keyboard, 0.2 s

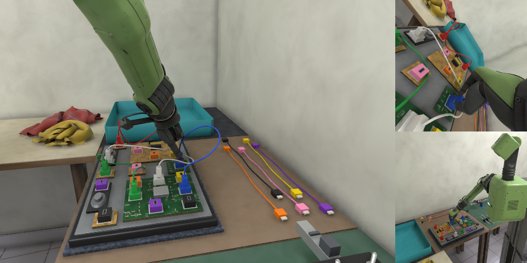R -61 282 660, 34 94 11, -20 -4 98, 6, tips 12 31 124, 16 60 126, 7 45 63, -10 43 56. Base. Camera 359, 0 32 95, 100 1 0

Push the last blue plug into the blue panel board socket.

> a1 r1 w1 x6 thumb 0 1 0
